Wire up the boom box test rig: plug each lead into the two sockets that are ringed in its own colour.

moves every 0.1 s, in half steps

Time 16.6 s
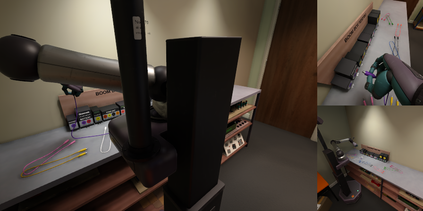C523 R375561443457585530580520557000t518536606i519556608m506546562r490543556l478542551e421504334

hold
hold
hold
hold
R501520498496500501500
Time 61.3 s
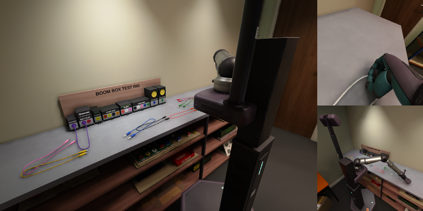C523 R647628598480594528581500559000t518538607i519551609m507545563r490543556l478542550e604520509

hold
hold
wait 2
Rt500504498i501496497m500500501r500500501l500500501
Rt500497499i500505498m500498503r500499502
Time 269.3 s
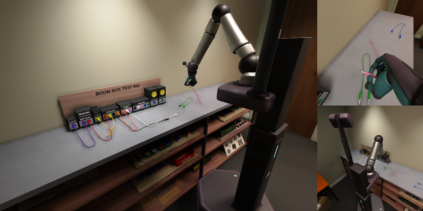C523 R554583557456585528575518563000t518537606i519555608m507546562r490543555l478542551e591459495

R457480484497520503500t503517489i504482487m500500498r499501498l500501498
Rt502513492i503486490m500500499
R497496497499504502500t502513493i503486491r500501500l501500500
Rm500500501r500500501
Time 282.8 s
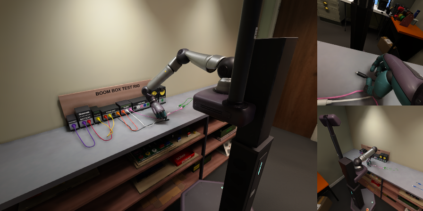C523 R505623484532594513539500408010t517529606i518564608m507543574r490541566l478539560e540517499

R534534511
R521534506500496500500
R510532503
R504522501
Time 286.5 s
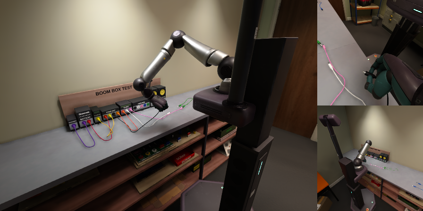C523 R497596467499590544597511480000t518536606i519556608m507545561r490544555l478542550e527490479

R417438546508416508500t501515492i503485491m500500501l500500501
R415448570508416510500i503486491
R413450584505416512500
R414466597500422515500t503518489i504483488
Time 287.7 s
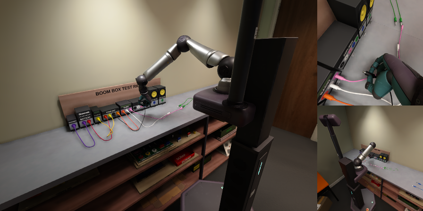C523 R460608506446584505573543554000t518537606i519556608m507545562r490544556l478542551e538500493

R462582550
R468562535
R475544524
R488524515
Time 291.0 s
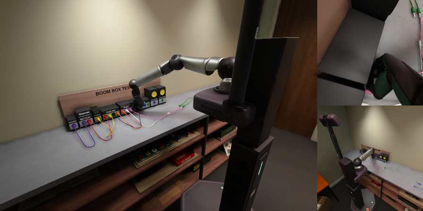C523 R445620523449586499579547540000t514537605i518557608m507545562r490544555l478542550e528525491

R497494512504496501500
R501496504507486504500
R504498501509482506500
R506498500507484506500
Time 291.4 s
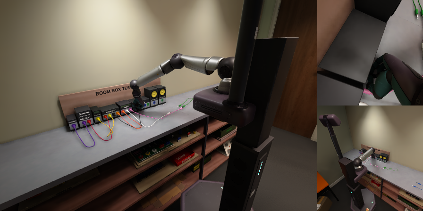C523 R445621523448585499575547547000t515537605i518557608m507545562r490544555l478542550e529524492

R507498498505490503500
Rt506526480
hold
Rt505525481i506475480
Rt504521485i505478484m500501499r500500499
Rt503518488i504481487m500501498r499501498l500501499
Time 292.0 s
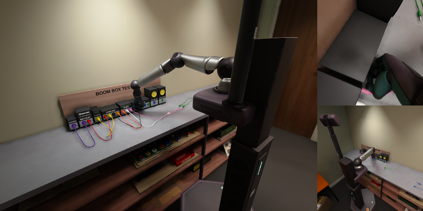C523 R446621523447585499573547550000t517537606i519556608m507545562r490544555l478542550e530522493

Rt502512493i503487492r500501499l500500499
Rt501504498i501495498m500499500r500500501
Rt500499500i500501500m500499502l500499501
Rt500497500i500503500
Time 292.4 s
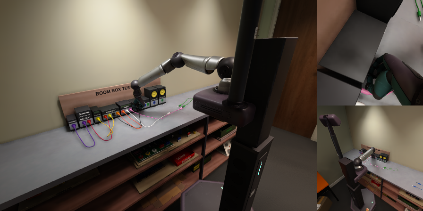C523 R446620523447585498573547550002t516535606i518558609m507545562r490544555l477542550e530522493

Rt500496501i499505500m500500501
Rt501493501i499508499m500499505r500499502l500500503
Rt501495500m500499506r500497504l501498505
Rt501498499i500503499m500500506r500497507l501498506
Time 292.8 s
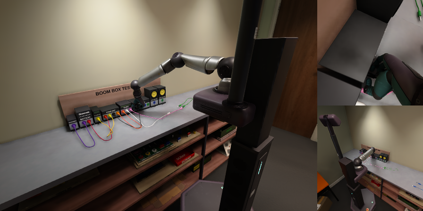C523 R446620523447585498573547550011t517528607i517565608m507544567r490542559l478541554e530522493

Rm499500506r500499504l501499503
Rt500501500i500499500m499500505r500500502l500500502
Rm500499504r500500502l500500502
R506490502m500500502
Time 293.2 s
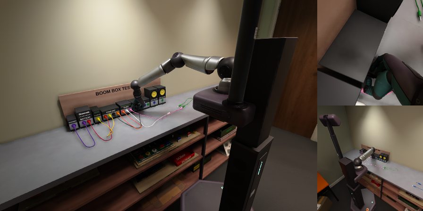C523 R446620523447585498573547550010t517529606i518565608m506543573r490541563l478540558e530522493

R512478501r500500502
R528458497501508498500m500500501r500500502l501500501
R543442487503520495500
R562432469508540488500
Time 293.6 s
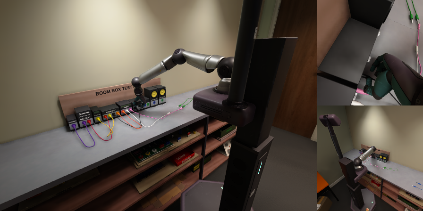C523 R450614522448586503577545546010t517529606i518565608m506543574r490541565l479540559e533517494

R579434453511560482500r500499501l500499501
R598446452511572476500
R611462457509578473500
R621480464508580471500
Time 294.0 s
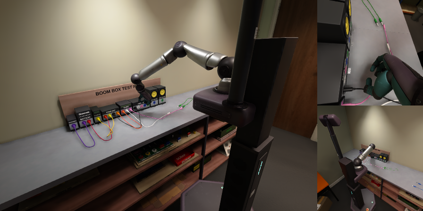C523 R467605515466590525594532513010t517529606i518565608m506543574r490540566l478539560e533506492

R628492470504580470500
R631504473500580469500
R630514477498580470500
R629526477494580469500
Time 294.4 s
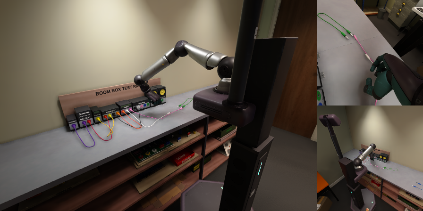C523 R489606512496593535594516469010t517529606i518565608m506543574r490540566l478539560e536505493

R624538478491578471500
R609554480490568477500
R585564486490554483500
R554564492492534490500
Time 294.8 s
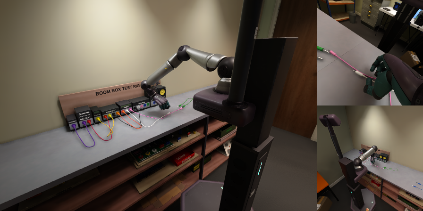C523 R507615508520594527577502436010t517529606i518565608m506543574r490540566l478539560e541512499

R526554495
R509534496
hold
hold
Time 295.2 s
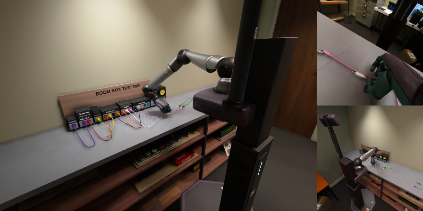C523 R509621508523594525574500433010t517529606i518565608m506543574r490540566l478539560e541518500

hold
R515508514500502500500
R528520526
R533530532
R526534526500502500500
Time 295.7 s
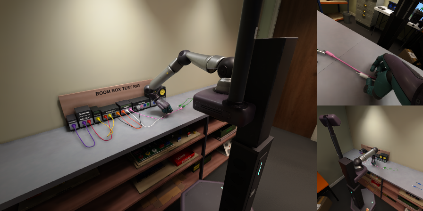C523 R512624511523594525573500432010t517529606i518565608m506543574r490540566l478539560e543520501

R517534515
R509532506
R504522501
hold
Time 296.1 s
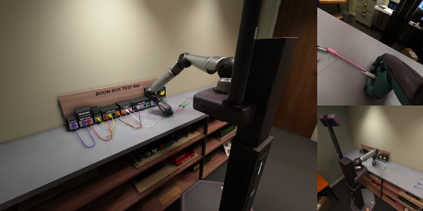C523 R514629513524594525573500431010t517530606i518565608m506543574r490540566l478539560e543524501

hold
R502502499
hold
Rt500499501
Rt500504500i501495500
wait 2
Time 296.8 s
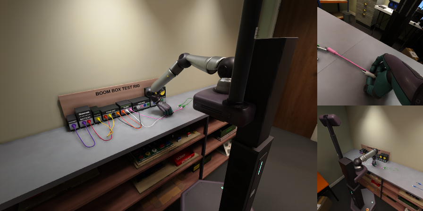C523 R514630513523594525573500432006t518532606i518561608m506543574r490540566l478539560e543524501

Ri500495500
Rt499502501
Rt499498501i500495501
Rt500497500i501495500
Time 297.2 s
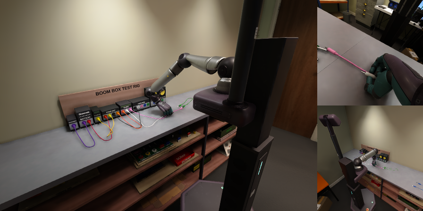C523 R514629513524594525573500432003t518533606i518558608m506543574r490540566l478539560e543524501

Ri501495500
Ri501494499
hold
Ri501495499
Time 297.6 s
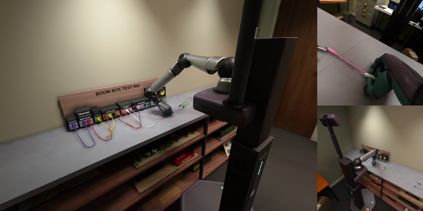C523 R514629513524594525573500432003t518530606i519554608m506543574r490540566l478539560e543524501

hold
Ri500495499
Rt500502500i500498499
Rt500504499i500496498m500500498r500501498l501500498
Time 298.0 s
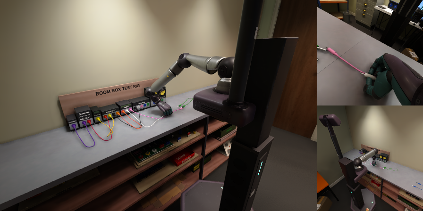C523 R514629513524594525573500432003t518530606i519553608m506543574r490540566l478539560e543524501

Rt500507498i501494496m500500497r500500497
Ri501493496m500500497r500500497l501501497
Rt500506498m500500497r500500497
Ri502492496m500500497r500500497l501500497
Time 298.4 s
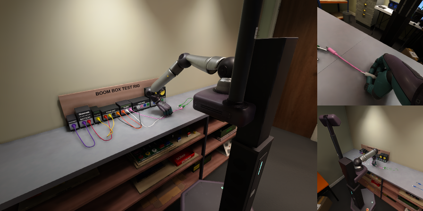C523 R514629513524594525573500432000t518534606i519554609m506543571r490540563l479540557e543524501

Rm500500497r500500497l500500498
hold
Ri500491495m500500497r500500497l500500498
R504502499t500508496i500488493m500500497r500501498l500501498
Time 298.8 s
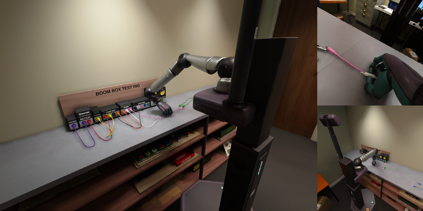C523 R514629513524594525573500432000t519534606i521554609m506544567r490540559l479540554e542524501

R504494499t501517490i502481486
R502484499t503526482i506474477m500501498l500501499
R499464498502496501500t503527481i506472475r499501499l500501499
R492444498503490503500t502523485i506475479m500501498r499501498l500501498
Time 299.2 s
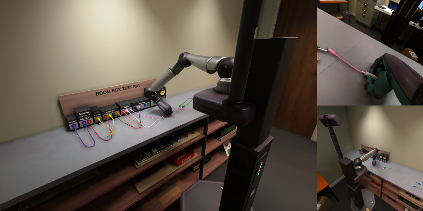C523 R514627513523594525573500432000t519535605i519554609m506544564r490541558l478541552e543522501

R471432498508470508500t502519489i505478483m500500497r500501497
R451430497510450515500t501515492i504481487m500501497l500501498
R433434496511432522500t501512494i504484489r500501499
R424438496512424524500m500501500r499502500
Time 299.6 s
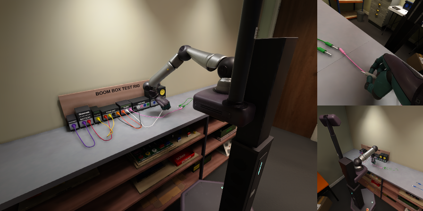C523 R506616513509594534587509451000t518535606i519554609m506545561r490542555l478542550e542510499

R420446497510422525500
R418456497507422527500
R418470497503422528500
R418482498500420529500
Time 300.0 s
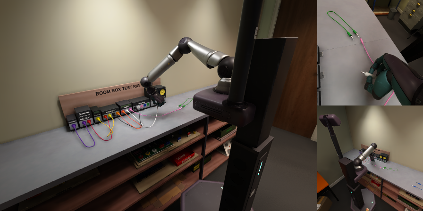C523 R491609513479591535597524495000t518535606i519554609m506546562r489544555l478542550e542500495

R413498499497420528500
R411510501495422528500t501516491i504481486m500499501l500499501
R407526506491426527500t502519489i505479484
R410540513490434522500t503521487i506477481
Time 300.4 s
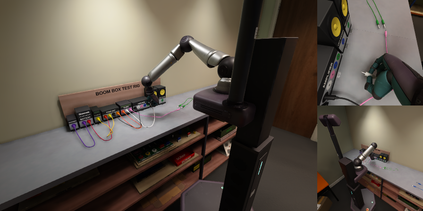C523 R475610512453587517585539536000t518535606i519553609m506545562r489544556l478542551e544499496

R420550522491452516500t503524484i506475478l501500500
R435556526495472509500t504526482i507473476
R456550525t504527481i508473474
R471538521499496502500
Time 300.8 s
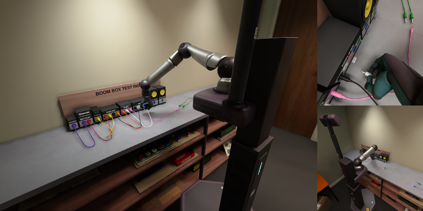C523 R462618516445583502572546552000t518536605i519554609m506545563r489544556l478542551e541509498

R486522513
Rt503523485i507474478
Rt502519488i505477482m500501498r500501498l500501499
Rt502515492i505481486
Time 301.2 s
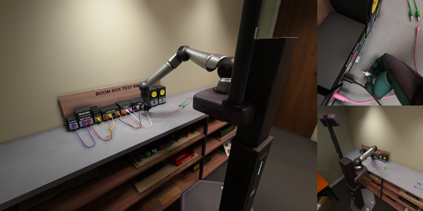C523 R460621517445583501571547552000t518536605i519554609m506545562r489544555l478542550e540512498

Rt501512494i504483489r500500499
Rm500500501
R498498506498500499500
R490498516495500497500
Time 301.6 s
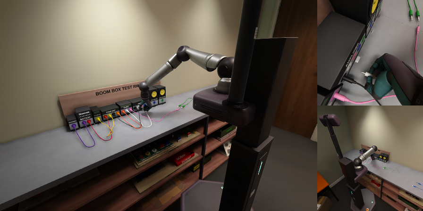C523 R460621517445583501571547552000t518535606i519553610m506546562r490544555l478543550e540513498

R483500526491500495500
R478500529489500493500i504484488r500499501l501499501
R483500526491500494500
hold
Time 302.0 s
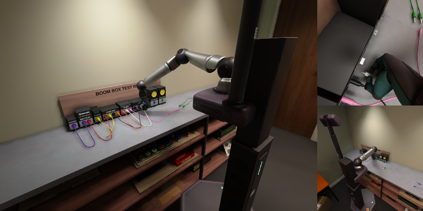C523 R456621522448585497573547550000t518535606i519553610m506546562r490543555l478542550e538517498

hold
hold
hold
R501496504498502499500
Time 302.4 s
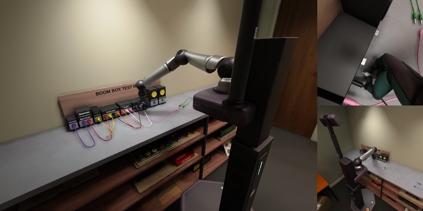C523 R456621523448585496573547549000t518535606i519553610m506546562r490543556l478542550e538518498

R498496508495504497500
R497494510
R496496507
R498496508
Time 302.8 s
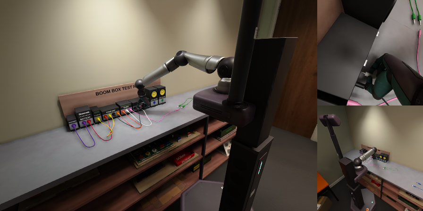C523 R455621524450586495575546547000t518535606i519553610m506546562r490543556l478542550e537520498

R496498507
R495498509500502500500
R495498509498504499500
R495496509496506499500
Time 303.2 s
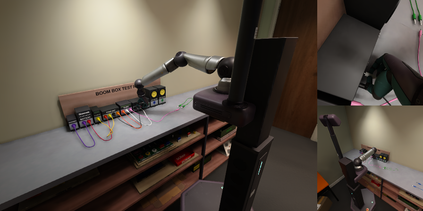C523 R454621525450586495576547546000t518535606i519554610m506546562r490543556l478542550e536521497

R497496510496508499500t502514492i504482487
R495496511497510497500t503517490i505480485
R495496511497510497500t503520488i505478482
R494494513497510497500t504522485i506476479
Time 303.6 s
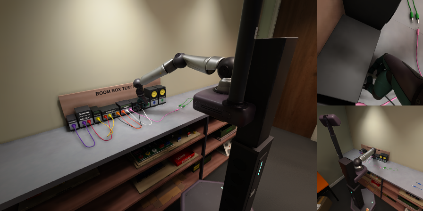C523 R453621526451587496579546540000t517535606i519553609m506546562r490543556l478542550e534523496

R494494515496508499500t505525483i507474476
R493496517498508499500t505527481i507472474
R493494519498506499500
R493494519t506526481
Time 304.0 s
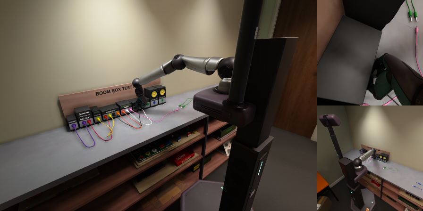C523 R452621528452588496581546536000t515536605i519554609m506546562r490543556l478542550e532525495

R493492517500504500500
R495494517
hold
R501494511505492503500
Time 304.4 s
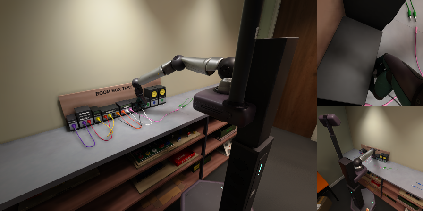C523 R452621528452588496582546535000t513537604i519554609m506546562r490543556l478542550e531527494

R505496503509484506500
R506498500509482506500
R507498498507486504500
R506498500503490503500
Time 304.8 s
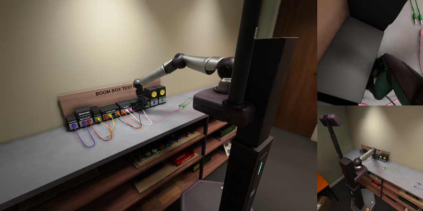C523 R452621528450587496577546544000t515537605i519554609m506546562r490543556l478542550e534524496

hold
hold
hold
R504496501500500500500t504520488i505477481
Rt501507496i501491495
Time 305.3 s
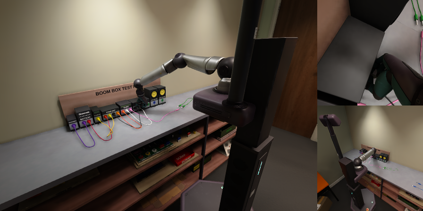C523 R452621528450586495576547545000t515537605i519554610m506546562r490543556l478542550e534523496

Rt500499500i500501500
Rt500497500i500503500
Rt500495500i500504499
Rt501490501i499511498m500499505r500498504l501498502
